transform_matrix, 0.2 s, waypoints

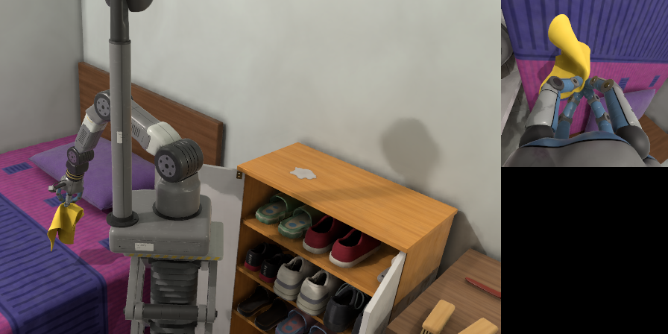R 320 408 273, 22 30 -93, 96 12 26, 2, tips 0 -13 123, 7 0 122, 0 3 119, -7 0 121. Camera -1380 -77 1279, 90 -8 -44, -5 -99 9
matrix: -0.189 0.958 0.218 0.320 0.947 0.119 0.299 0.408 0.261 0.263 -0.929 0.273; gripper: 0.002; thumb: 0.000 -0.013 0.123; index: 0.007 0.000 0.122; middle: 0.000 0.003 0.119; ring: -0.007 0.000 0.121

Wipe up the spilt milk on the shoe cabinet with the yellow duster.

matrix: -0.153 0.964 0.218 0.328 0.955 0.087 0.284 0.389 0.255 0.251 -0.934 0.325; gripper: 0.000; thumb: 0.000 0.013 0.104; index: -0.025 0.000 0.093; middle: 0.000 -0.024 0.095; ring: 0.024 0.000 0.094
